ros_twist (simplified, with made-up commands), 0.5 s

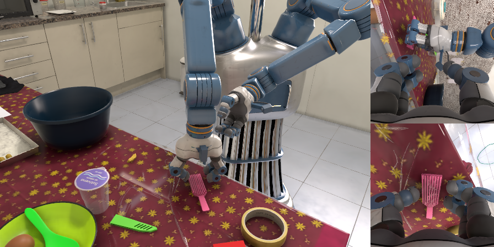R 576 -330 27, 3 -4 -100, -8 100 -4, 38, tips 0 -31 108, 15 30 110, -15 30 110. L 472 -240 113, 68 -70 -23, 16 -17 97, 34, tips 0 29 116, 15 -27 117, -15 -27 117. Camera 1105 -419 466, -87 10 -48, 12 99 -1

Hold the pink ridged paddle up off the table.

right_twist: {linear: {x: 0.002, y: 0.001, z: -0.023}, angular: {x: 0.00, y: 0.00, z: 0.00}}
right_gripper: {position: 0.038}
right_thumb: {thumb_x: 0.000, thumb_y: 0.000, thumb_z: 0.000}
right_index: {index_x: 0.000, index_y: 0.000, index_z: 0.000}
right_middle: {middle_x: 0.000, middle_y: 0.000, middle_z: 0.000}
left_twist: {linear: {x: 0.000, y: 0.000, z: 0.000}, angular: {x: 0.00, y: 0.00, z: 0.00}}
left_gripper: {position: 0.034}
left_thumb: {thumb_x: 0.000, thumb_y: 0.000, thumb_z: 0.000}
left_index: {index_x: 0.000, index_y: 0.000, index_z: 0.000}
left_middle: {middle_x: 0.000, middle_y: 0.000, middle_z: 0.000}
